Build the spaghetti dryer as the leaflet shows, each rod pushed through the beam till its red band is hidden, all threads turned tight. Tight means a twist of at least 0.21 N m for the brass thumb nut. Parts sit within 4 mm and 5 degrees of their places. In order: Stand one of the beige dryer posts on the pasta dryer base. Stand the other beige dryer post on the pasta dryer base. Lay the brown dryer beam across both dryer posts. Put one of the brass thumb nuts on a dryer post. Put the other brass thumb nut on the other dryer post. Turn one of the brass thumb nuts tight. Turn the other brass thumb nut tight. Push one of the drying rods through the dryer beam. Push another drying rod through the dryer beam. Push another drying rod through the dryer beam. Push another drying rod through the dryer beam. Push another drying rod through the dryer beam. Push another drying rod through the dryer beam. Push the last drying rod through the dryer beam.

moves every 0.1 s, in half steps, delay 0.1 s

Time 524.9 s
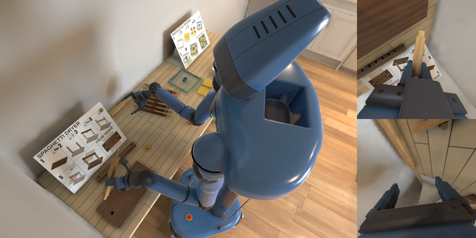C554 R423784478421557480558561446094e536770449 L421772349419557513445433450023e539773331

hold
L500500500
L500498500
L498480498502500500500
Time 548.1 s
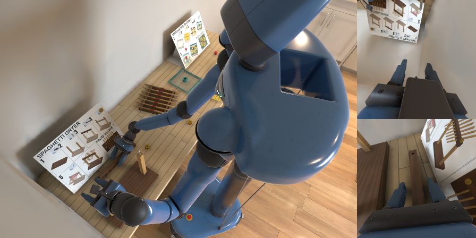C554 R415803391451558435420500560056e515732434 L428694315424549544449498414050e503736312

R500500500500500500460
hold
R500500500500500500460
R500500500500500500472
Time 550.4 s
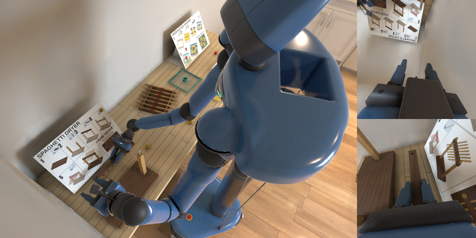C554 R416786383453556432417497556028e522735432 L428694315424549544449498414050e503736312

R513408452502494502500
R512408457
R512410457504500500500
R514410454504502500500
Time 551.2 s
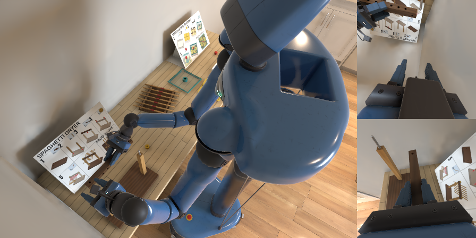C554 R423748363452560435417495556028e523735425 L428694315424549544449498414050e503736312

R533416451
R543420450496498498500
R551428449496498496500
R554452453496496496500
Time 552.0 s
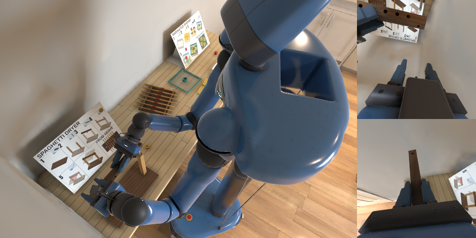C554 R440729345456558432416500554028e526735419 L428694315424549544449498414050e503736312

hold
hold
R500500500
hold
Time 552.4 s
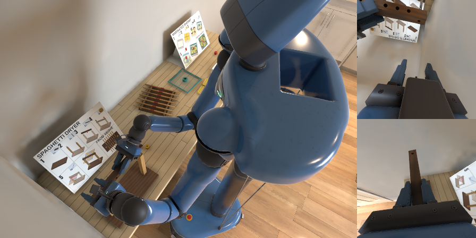C554 R439730345456558432416500554028e526735419 L428694315424549544449498414050e503736312

R500508500498500500500
R502516502
R502518502
R500516502
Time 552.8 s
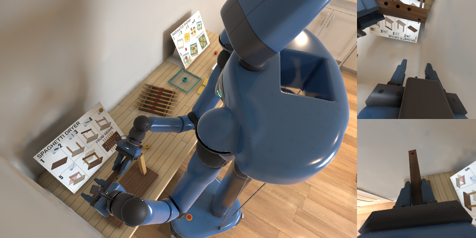C554 R440732345456558431416500554028e528736420 L428694315424549544449498414050e503736312

R500510500
hold
hold
hold
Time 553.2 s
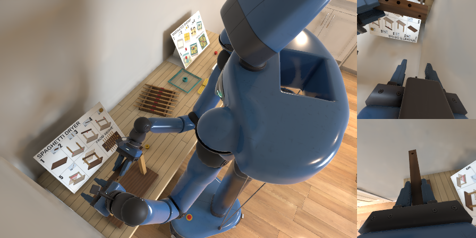C554 R439734345456558431416500554028e528736420 L428694315424549544449498414050e503736312

R502516500
R502532502
R500536502
R500532500
R500520500
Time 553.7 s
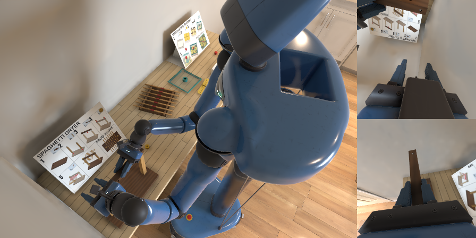C554 R439742345456558431416500554028e531737422 L428694315424549544449498414050e503736312

hold
hold
hold
R500504500500500498522
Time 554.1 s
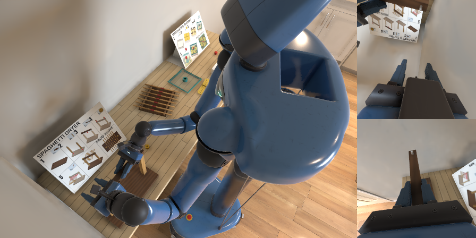C554 R440742345456557431416500554028e531737422 L428694315424549544449498414050e503736312

hold
hold
hold
hold
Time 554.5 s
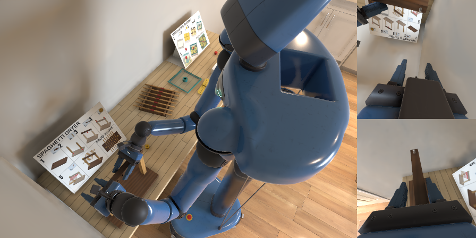C554 R440742345456558431416501554050e531737422 L428694315424549544449498414050e503736312

hold
R502496502 L500502504
R507476511 L499514526496506498500
R512456523 L495526555491514495500
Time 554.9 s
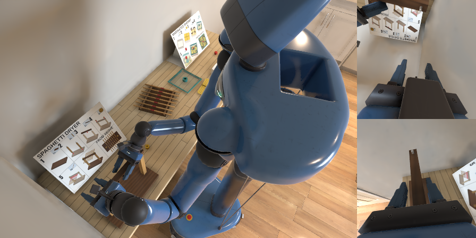C554 R441739347456558431416501554050e531737422 L427696319426550545446497416050e503736313

R512448539 L495538577489518493500
R510450557 L499548593487522491500
R504468582500502502500 L503552598483524492500
R498490601 L505552598481522492500
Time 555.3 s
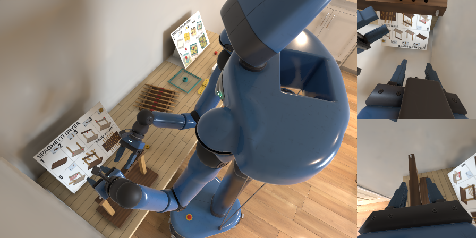C554 R442730359455557432417500555050e532738426 L427706336436559550434492425050e505738322

R498504609500504504500 L511552597481522492500
R499508611503506506500 L515554597479524494500
R501512610503506506500 L517554593477522494500
R502514608503506506500 L519556591475522494500
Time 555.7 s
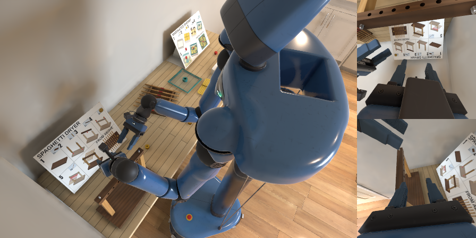C554 R442732386450556434419496558050e538740433 L430720360450572548421484441050e509740331

R506516608505508506500 L519558589475522494500
R507516610507510507500 L516562587475522494500
R509514610509512509500 L516566585475522492500
R509514612511514509500 L518568581475522492500
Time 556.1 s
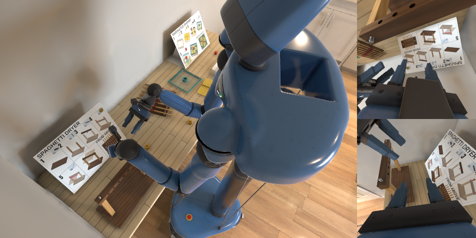C554 R444735410441556441424488564050e546742437 L434734380461583541411479459050e512741337

R511514611513516509500 L517570577477522492500
R511514611515516511500 L519574574477522490500
R511514611517514510500 L521576572479522490500
R511512613519514510500 L525578568479520490500
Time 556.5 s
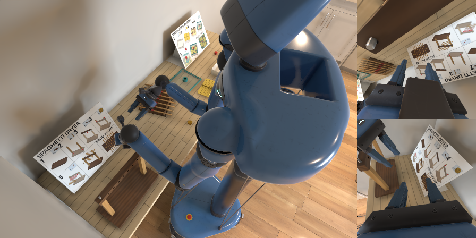C554 R447738435431557455433475570050e553742438 L439751396474592531404480479050e512740343

R513510613521516510500 L528582564479520488500
R515510613521514510500 L530584561481522488500
R519508611523514510500 L536584557481522488500
R520508607523512508500 L539584550481520488500
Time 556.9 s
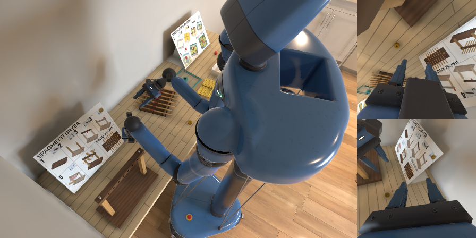C554 R450740457424557469442461571050e555743438 L445768408485597520401486495050e511739348

R518506587521510506500 L543586546481520488500
R514504563515508505500 L546588540481520488500
R509502533508504501500 L547586532483518490500
R503500512504502500500 L542582522485516491500
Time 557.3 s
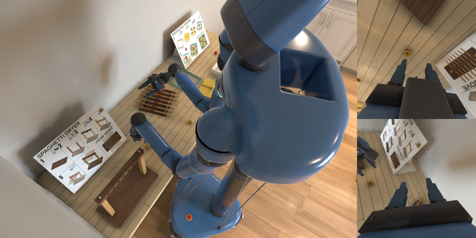C554 R453741471421557479447451569050e556743438 L455787417496600506401495512050e510738354

L531568513489510493500
L519548506493506495500
L510526501
hold
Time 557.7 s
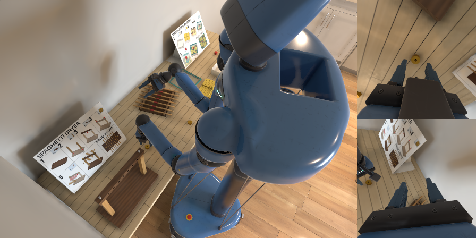C554 R453741471421558480447451569050e556743438 L460799419500600500402500518050e510737357

hold
hold
L500520500
L500540500
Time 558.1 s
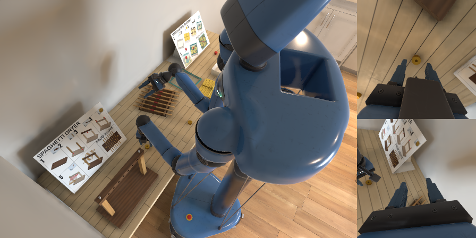C554 R453741471421558480447451569050e556743438 L460802419500600500402500517050e510737357

L500542498
L500532500500500502500
L500518500
hold
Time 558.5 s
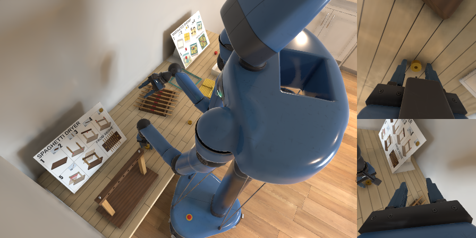C554 R453741471421558480447451569050e556743438 L460808419500600500402500518050e510736357

hold
L500500500500500500460
L500500500500500500460
L500498500500500500460
hold
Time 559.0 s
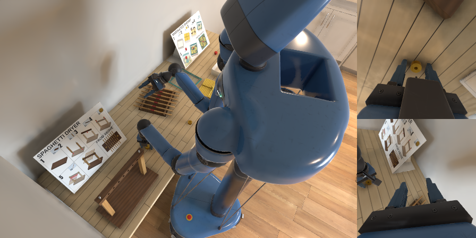C554 R453741471421558480447451569050e556743438 L460808419499600500402499518050e510736357

hold
L500500500500500500461
hold
hold
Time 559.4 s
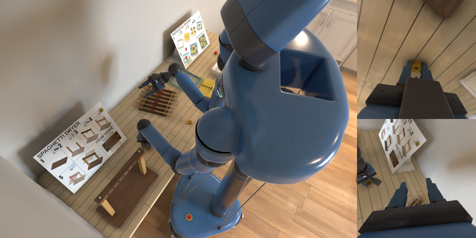C554 R453741471421558480447451569050e556743438 L460808419500600500402500518027e510736357

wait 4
L500486500
L498472500
L486462501506494503500
L474454502513486509500
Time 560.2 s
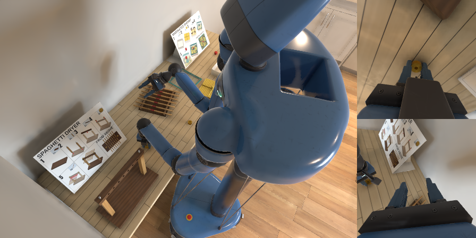C554 R453741471421558480447451569050e556743438 L459804419499600501401499517027e510737356

L462438502517482514500
L454424498520478516500
L451418495522476516500
L453416492522476516500
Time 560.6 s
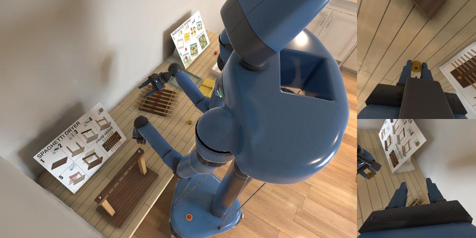C554 R453741471421558480447451569050e556743438 L450789419487598514401487501027e512738352

L454414486522476518500
L456412482522476518500
L456410478522476518500
L453410474522476516500
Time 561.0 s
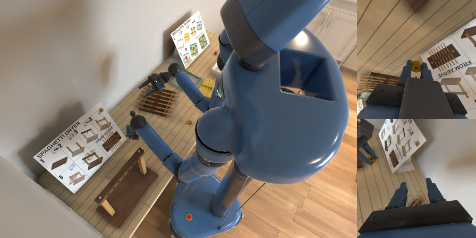C554 R453741471421558480447451569050e556743438 L439767415469591528406475477027e513740348

L451410473522476516500
L451410471522476518500
L448412465522476518500
L446414461522476518500
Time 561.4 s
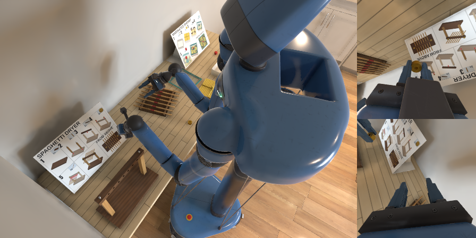C554 R453741471421558480447451569050e556743438 L429750409454582535414470458027e512740346

L444418459522476518500
L444420457522476518500
L445424455522476518500
L447430453520478518500
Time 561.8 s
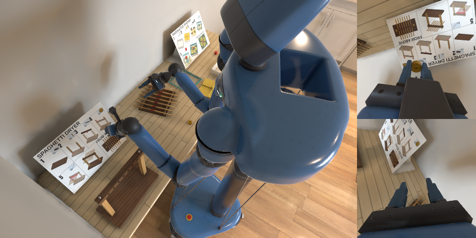C554 R453741471421558480447451569050e556743438 L417732400438568538428468438027e508739345

L458444460515482515500
L471460469513486511500
L484478483507492507500
hold
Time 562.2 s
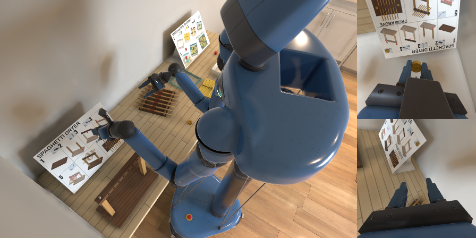C554 R453741471421558480447451569050e556743438 L408721392426557536440470426027e506739344

hold
hold
B499500500
B493500500
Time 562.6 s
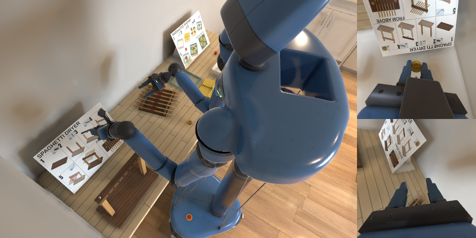C554 R453741471421558480447451569050e556743438 L408721392426557536440469426027e507739344

B481501500
L506496497 B468502499
B457503499
B448503499
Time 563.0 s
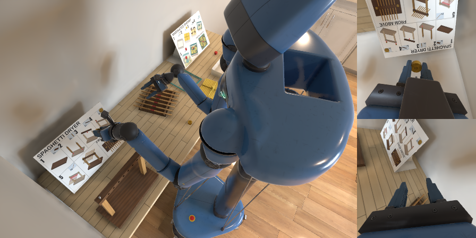C554 R461742469421558480447452569050e568743434 L416722390427558536440469426027e518739340

B441503499
B439504498
B440504498
B444503499
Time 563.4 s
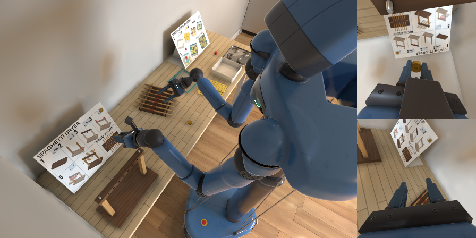C554 R492741460420557481448451570050e593743426 L446720380426557537440469427027e544739332

B451503499
B460503499
B470502499
B483500500
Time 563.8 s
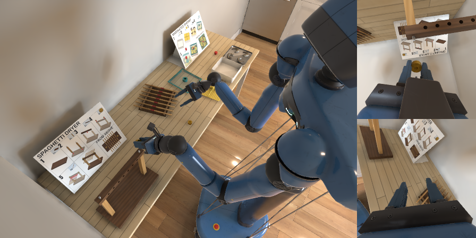C554 R509740454420557481448451570050e611743420 L463720375426557537440469427027e561739326

hold
hold
hold
hold
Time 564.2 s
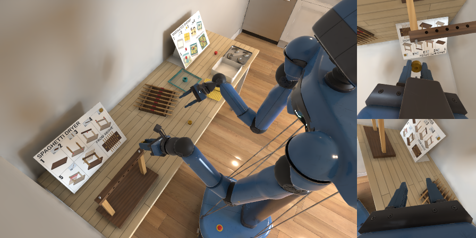C554 R510741454421558481448451570050e612743420 L464721375427557537439469427027e562739326

hold
hold
hold
hold
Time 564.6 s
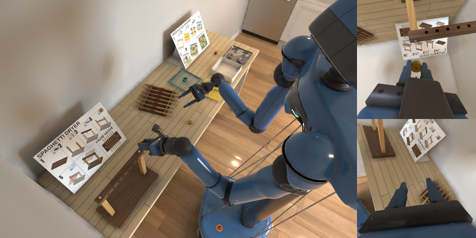C554 R511741454420558481448451570050e612743420 L465720374426557537439469427027e562739326

hold
R501530508501500490500
R509558513504502482500
R516580517505502473500
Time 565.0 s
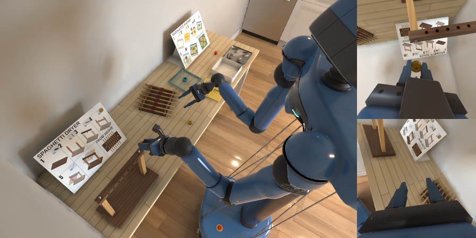C554 R511745455424562482445453569050e612743420 L464721375427557537439469427027e562739326

R518594520507502467500
R516596523507502465500
R514592523506502463500
R516582521506500463500
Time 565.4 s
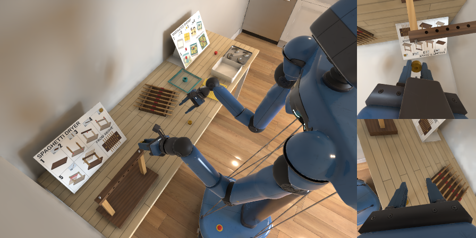C554 R515768460443581486435466568050e609742422 L465721375427557537439469427027e562739326

R520572516508498463500
R523562514508498463500
R525556512508500463500
R527550511509500465500
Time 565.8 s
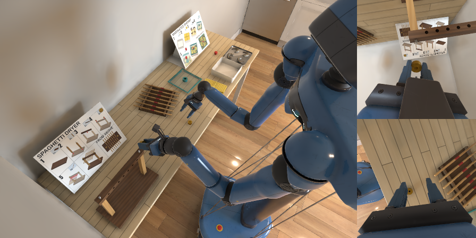C554 R519783464469595491427482566050e603742425 L464721375427557537439469427027e562739326

R527548513511500465500
R527548513511500465500
R525548512509498469500
R519544508506498477500
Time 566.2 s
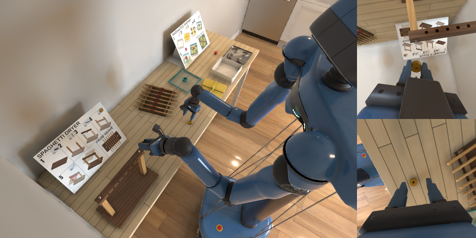C554 R525794466494600498424497565050e598741428 L464721375427557537439469427027e562739326

R513538505505500487500
R506522501503500494500
hold
hold
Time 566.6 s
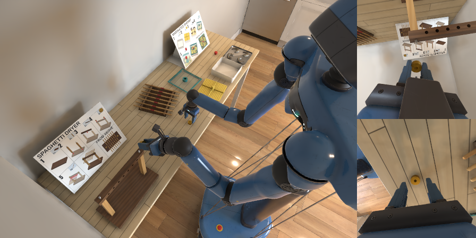C554 R527800467501600500423500564050e596740428 L464721375427557537439469427027e562739326

hold
hold
R502500500
R502510498
R504528498500500502500
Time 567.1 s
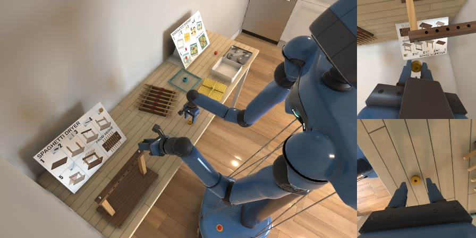C554 R527800467501600500424500564050e596740428 L464721375427557537439469427027e562739326

R506538497
R504536498
R500524500
hold
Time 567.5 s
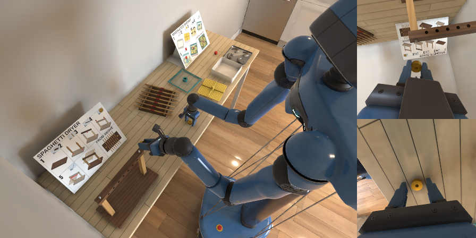C554 R528808466500600500424500564050e597740428 L464721375427557537439469427027e562739326

R500502500
R500500500500500500460
R500500500498500500460
R500498500500500500460
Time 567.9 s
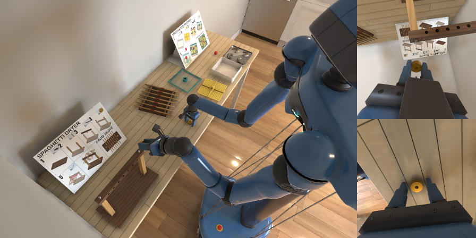C554 R527808467500600500424500564047e597740428 L464721375427557537439469427027e562739326

R500498500500500500460
R500500500500500500467
hold
hold
hold
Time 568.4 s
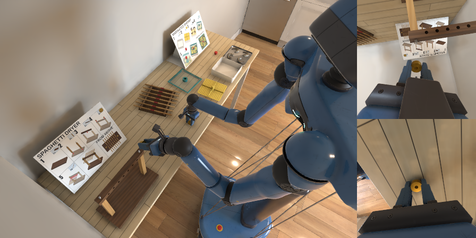C554 R527808467500600500424500564027e597740428 L464721375427557537439469427027e562739326

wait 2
R502486500 L496478498500500498500
R500474498 L487460493497498494500
R491476495500490500500 L468466477495492486500
R483484490500478500500 L450484461490488479500
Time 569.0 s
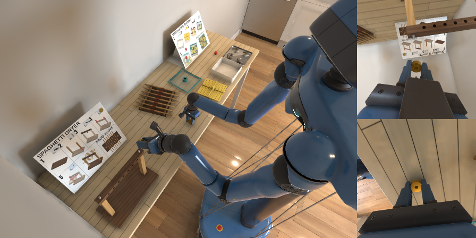C554 R527804466500600500422500562027e597740428 L461715372429562534440471426027e554735329

R477484486500470500500 L443502451489486473500
R474482482500466500500 L442518443489486471500
R472480481500464500500 L446528437489484471500
R472478479500462500500 L449532435491484471500
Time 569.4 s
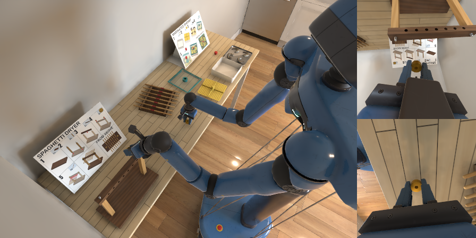C554 R521801463500600500409500540027e594740428 L448719360441578521442477421027e538727330

R474478478500462500500 L449530433491484471500
R474480478500464500500 L449528429491484471500
R472480479500464500500 L447526427493486471500
R472480479500462500500 L445522425495486470500
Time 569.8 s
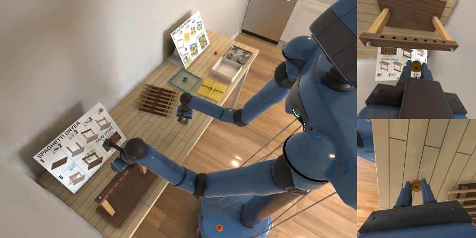C554 R515796458500600500401500513027e589739428 L436725345459591510447486416027e525718326

R474478476500462500500 L443516427495486470500
R474478476500464502500 L447514431493486471500
R474478476500464502500 L458508436493488471500
R476478476500462500500 L470502443495488470500
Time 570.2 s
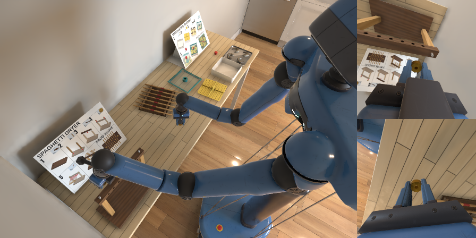C554 R509792452499600501401499484027e586737427 L425729329482598503454494411027e510701321

R476476476500462500500 L483502451497490472500
R475476474500464500500 L492510461498492476500
R475476474500464502500 L500520476497496486500
R473476474500462502500 L501528490498498496500
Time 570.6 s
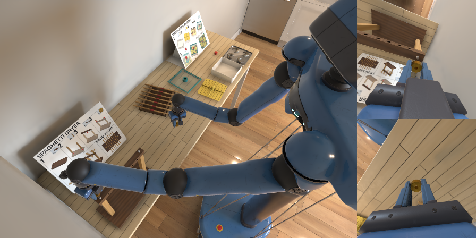C554 R503787447498600501410499456027e581736427 L422732321499600500459500409027e502686317

R475476474500462500500 L502520500
R475476472502464500500 L502504502500500500500
R475476472502464502500
R475474472500462502500
